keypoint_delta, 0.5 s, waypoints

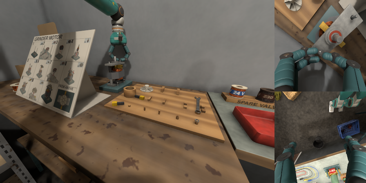R 393 2 -202, 0 100 0, -72 0 70, 126, tips 0 -75 146, 12 74 147, -12 74 147. L -102 57 597, 1 100 0, -97 0 -25, 8, tips 0 14 130, 12 -13 132, -12 -9 130. Base. Head 44 23. Camera 198, 0 38 92, 100 0 0

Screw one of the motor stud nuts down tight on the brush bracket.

R500500500 L504499499507501515492501488t500493498i500507498m500503500 B500500500
